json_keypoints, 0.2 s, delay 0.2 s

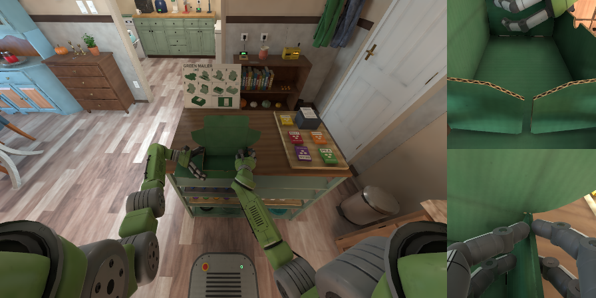R 594 -119 959, 91 -18 -38, -3 -93 36, 1, tips 18 1 140, 18 17 146, -18 9 143, -18 -12 143. L 559 85 929, -3 -95 -31, -100 3 -1, 126, tips 18 90 136, 18 -90 136, -18 -90 137, -18 90 136. Base. Head 0 50. Camera 107 1 1581, 64 0 -77, 0 -100 0
{"right": {"points": [485.7, -98.1, 1005.5, 594.8, -109.6, 955.7, 594.2, -128.9, 963.1], "thumb": [18.4, 0.5, 140.2], "index": [18.4, 17.2, 146.2], "middle": [-18.4, 9.0, 143.5], "ring": [-18.4, -12.1, 143.0]}, "left": {"points": [561.8, 199.0, 967.0, 485.6, 87.2, 929.0, 631.7, 82.8, 929.9], "thumb": [18.4, 89.6, 136.4], "index": [18.4, -89.8, 136.5], "middle": [-18.4, -89.5, 136.6], "ring": [-18.4, 89.7, 136.3]}, "base": [0.0, 0.0, 0.000], "head": [0.001, 0.874]}

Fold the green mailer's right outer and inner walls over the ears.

{"right": {"points": [485.5, -98.9, 1009.5, 594.0, -106.7, 956.7, 593.3, -133.8, 967.4], "thumb": [18.4, -6.3, 141.5], "index": [18.4, 21.6, 146.3], "middle": [-18.4, 14.3, 143.7], "ring": [-18.4, -17.2, 144.1]}, "left": {"points": [563.5, 199.1, 966.2, 487.2, 87.4, 928.3, 633.3, 83.0, 929.1], "thumb": [18.4, 89.2, 135.9], "index": [18.4, -89.5, 136.7], "middle": [-18.4, -89.5, 136.2], "ring": [-18.4, 89.6, 136.4]}, "base": [0.1, 0.0, 0.000], "head": [0.003, 0.874]}
